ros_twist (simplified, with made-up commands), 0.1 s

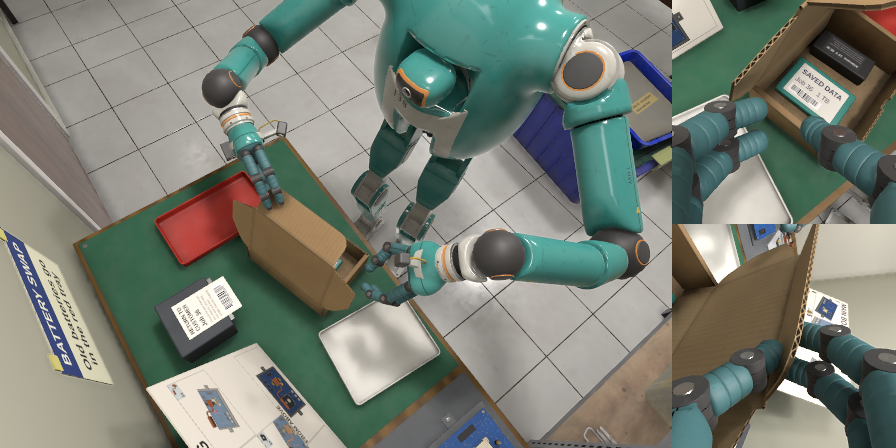R 529 -80 227, 41 87 -26, 20 20 96, 0, tips 0 -8 145, 12 12 147, -12 3 145. L 519 145 184, 35 -58 -73, -80 -59 9, 20, tips 0 19 145, 12 -18 147, -12 -17 147. Base. Camera 782 206 911, -38 -22 -90, -61 79 6

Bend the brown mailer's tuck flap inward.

right_twist: {linear: {x: 0.018, y: -0.001, z: 0.001}, angular: {x: -0.02, y: 0.42, z: 0.00}}
right_gripper: {position: 0.000}
right_thumb: {thumb_x: 0.000, thumb_y: -0.062, thumb_z: 0.021}
right_index: {index_x: 0.000, index_y: 0.071, index_z: 0.020}
right_middle: {middle_x: 0.000, middle_y: 0.019, middle_z: 0.010}
left_twist: {linear: {x: 0.061, y: 0.076, z: 0.033}, angular: {x: -0.19, y: -0.25, z: -0.52}}
left_gripper: {position: 0.020}
left_thumb: {thumb_x: 0.000, thumb_y: 0.000, thumb_z: 0.000}
left_index: {index_x: 0.000, index_y: 0.000, index_z: 0.000}
left_middle: {middle_x: 0.000, middle_y: 0.000, middle_z: 0.000}
cmd_vel: {linear: {x: 0.000, y: 0.000}, angular: {z: 0.00}}
